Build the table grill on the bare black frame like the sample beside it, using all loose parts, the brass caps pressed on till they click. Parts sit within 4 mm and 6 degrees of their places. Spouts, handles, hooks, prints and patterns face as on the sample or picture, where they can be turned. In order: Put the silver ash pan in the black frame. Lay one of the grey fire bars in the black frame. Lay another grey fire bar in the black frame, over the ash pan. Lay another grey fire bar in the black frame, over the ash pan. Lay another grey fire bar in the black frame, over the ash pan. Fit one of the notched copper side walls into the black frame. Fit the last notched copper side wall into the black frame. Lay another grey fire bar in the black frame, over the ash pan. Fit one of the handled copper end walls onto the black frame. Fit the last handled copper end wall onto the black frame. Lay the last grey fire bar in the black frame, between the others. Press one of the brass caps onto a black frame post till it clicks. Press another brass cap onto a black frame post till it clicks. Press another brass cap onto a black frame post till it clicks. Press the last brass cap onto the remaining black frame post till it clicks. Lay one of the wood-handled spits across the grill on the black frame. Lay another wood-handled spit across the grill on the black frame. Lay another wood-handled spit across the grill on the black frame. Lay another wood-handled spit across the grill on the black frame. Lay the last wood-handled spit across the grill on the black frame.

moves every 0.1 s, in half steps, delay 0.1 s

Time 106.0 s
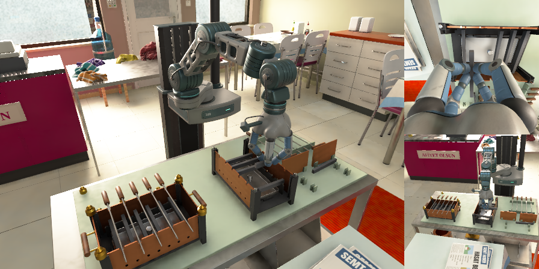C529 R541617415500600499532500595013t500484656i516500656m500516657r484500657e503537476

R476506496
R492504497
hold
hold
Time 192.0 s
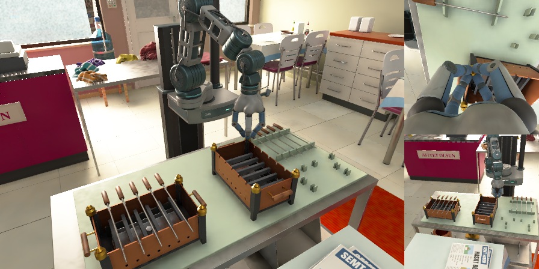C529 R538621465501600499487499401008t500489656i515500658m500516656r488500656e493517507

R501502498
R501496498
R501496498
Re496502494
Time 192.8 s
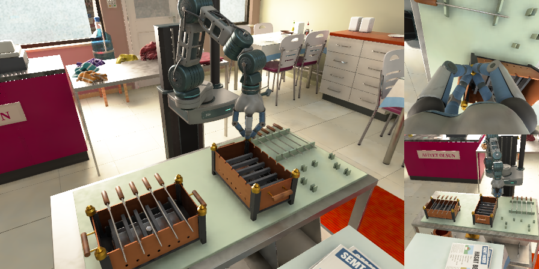C529 R537621465500600500487500401009t500489656i516500658m500517657r488500657e493517506

Rt500504498i491500496m500492496r507500496
Rt500499500i501500500m500501500r499500500
Rt500497500i503500500m500503500r497500500
Rt500496500i505500500m500505500r496500500
Rt500492500i506500499m500507500r492500500
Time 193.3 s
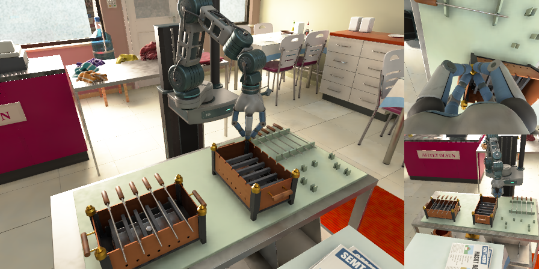C529 R538620464500600500487500401016t500485656i519500658m500520657r485500657e493517507

Rt500492500i504500499m500503500
Rt500495501i501500499m500499500r496500500
R500498500t500499501m500498500
R499484502500498500500
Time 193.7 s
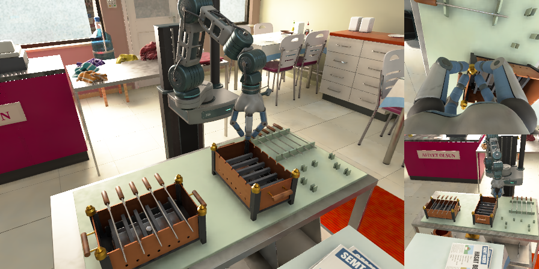C529 R538620464500600500487500401025t500478657i522500658m500522657r479500657e493517506

R501468509500492500500t500494500i505500500m500505500r494500500
R508456532500472500500t500494500
R514454556500452500500m500505500
R517470572502438501500
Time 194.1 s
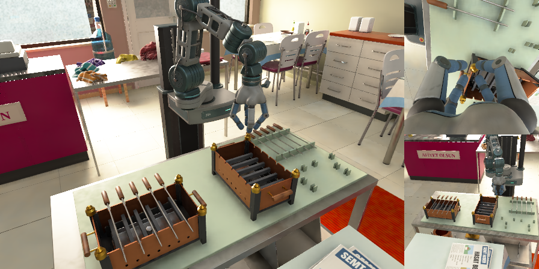C529 R539612471500600499507499400035t500473657i526500658m500526657r474500657e488516512

R519490579502432501500
R520500581502430501500
R520500581500430500500
R518504581500430500500
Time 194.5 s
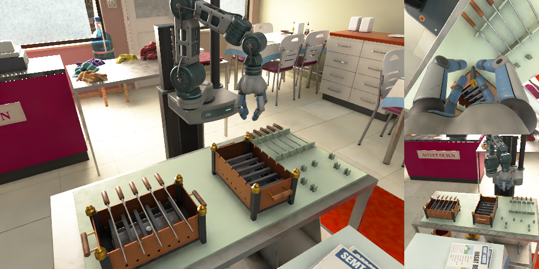C529 R543610488500600499555499417036t500473657i527500658m500528657r473500657e484515517

R518514581502430501500
R520532581502432501500
R519550579502434501500
R514572562502446501500
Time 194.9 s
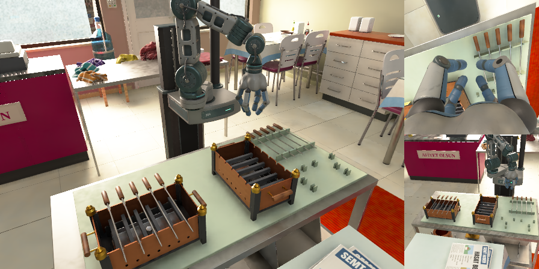C529 R548619507500600500592500460036t500473657i527500658m500528657r473500657e486515517

R511584542502464501500
R505574521501482498500e552512497
R501552509501492498500
R499526502
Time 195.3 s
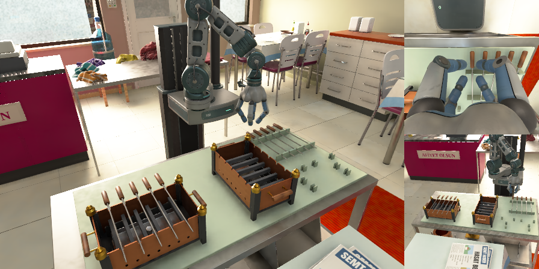C529 R549632511500600500596500472036t500473657i527500658m500528657r473500657e497516516

R500510500
hold
hold
hold
R498520499
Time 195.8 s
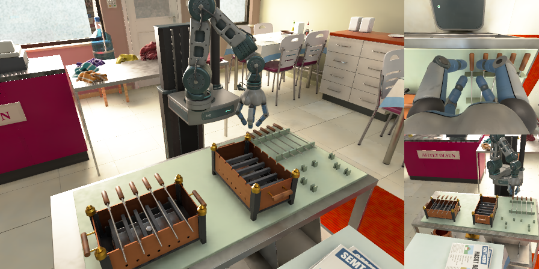C529 R549633512500600500596500472036t500473657i527500658m500528657r473500657e499516516

R500542500
R502554501e547516493
R500554500500502500500e542520494
R496544499e533520497
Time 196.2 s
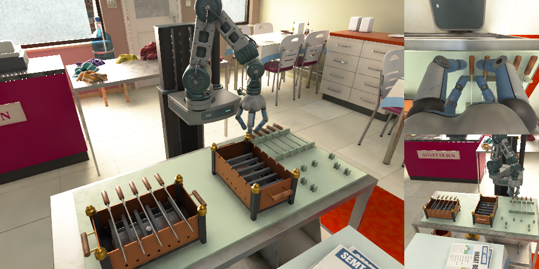C529 R549642512500600500596500472036t500473657i527500658m500528657r473500657e508519515

R500530500
R502516501
hold
hold
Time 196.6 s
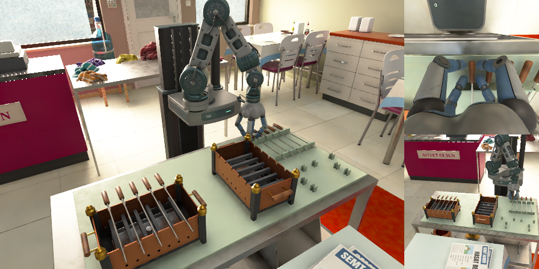C529 R549648512500600500596500471036t500473657i527500658m500528657r473500657e512521515

Rt500505500i495500500m500495500r505500500
hold
Rt500505500i495500500
Rt500505500i495500500m500495500r505500500
